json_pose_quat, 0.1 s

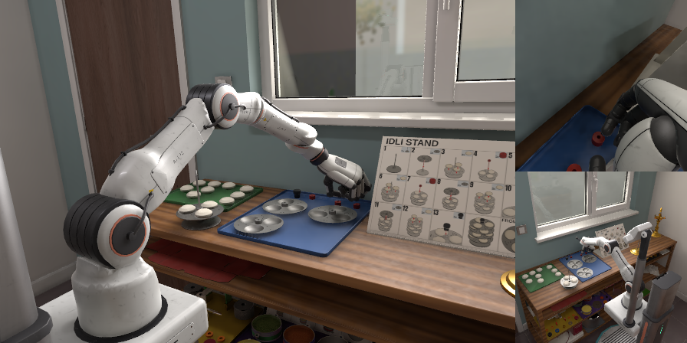R 896 -135 860, 36 10 -93, 25 -97 -1, 18, tips 24 39 154, 24 95 156, 9 61 105, -14 57 94, -30 55 85. Base. Camera -337 -601 1312, 80 54 -25, 54 -84 -6
{"arm": {"position": [0.896, -0.135, 0.860], "rotation": [0.030, -0.974, -0.124, -0.186], "gripper": 0.018, "thumb": [0.024, 0.039, 0.154], "index": [0.024, 0.095, 0.156], "middle": [0.009, 0.061, 0.105], "ring": [-0.014, 0.057, 0.094], "little": [-0.030, 0.055, 0.085]}, "base": [0.000, 0.000, 0.000]}

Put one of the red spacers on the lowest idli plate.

{"arm": {"position": [0.905, -0.145, 0.856], "rotation": [0.022, -0.974, -0.116, -0.193], "thumb": [0.024, 0.039, 0.155], "index": [0.024, 0.094, 0.156], "middle": [0.009, 0.062, 0.105]}}
